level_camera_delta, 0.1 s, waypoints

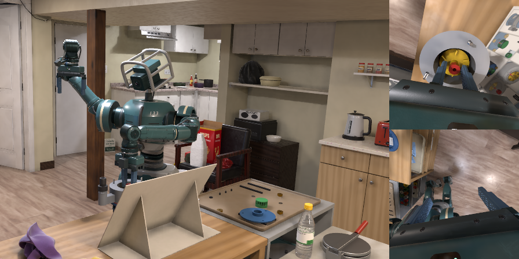R -570 185 1840, 0 100 0, -98 0 20, 110. L -230 499 1457, 0 100 0, 85 0 -53, 34. Base. Camera 652, 1 18 98, 100 -5 0

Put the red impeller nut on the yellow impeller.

R500500500 L500499500500481500501 B500500500
